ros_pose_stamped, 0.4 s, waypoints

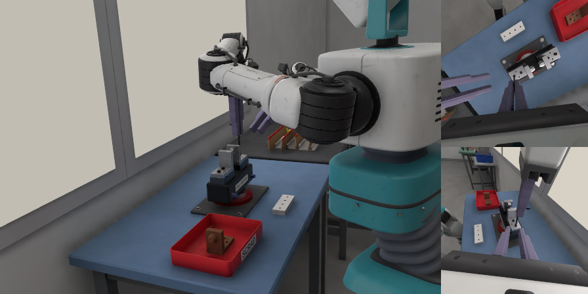R 531 -99 1050, 0 82 -58, 100 -1 0, 24. L 543 -22 1057, -1 0 -100, -7 100 0, 4. Base. Camera -344 812 1355, 73 -63 -27, -66 -75 -6
right_pose: {position: {x: 0.5311, y: -0.0989, z: 1.0503}, orientation: {x: -0.631, y: -0.626, z: -0.325, w: 0.324}}
right_gripper: {position: 0.0237}
left_pose: {position: {x: 0.5431, y: -0.0221, z: 1.0574}, orientation: {x: 0.034, y: -0.999, z: 0.002, w: 0.004}}
left_gripper: {position: 0.0042}
base: {forward: 0.0000, left: 0.0000, turn_left: 0.000}

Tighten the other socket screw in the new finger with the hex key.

right_pose: {position: {x: 0.5313, y: -0.0986, z: 1.0502}, orientation: {x: -0.631, y: -0.626, z: -0.324, w: 0.324}}
left_pose: {position: {x: 0.5418, y: -0.0261, z: 1.0588}, orientation: {x: -0.372, y: -0.928, z: -0.002, w: 0.003}}
left_gripper: {position: 0.0004}
base: {forward: -0.0001, left: 0.0000, turn_left: 0.000}
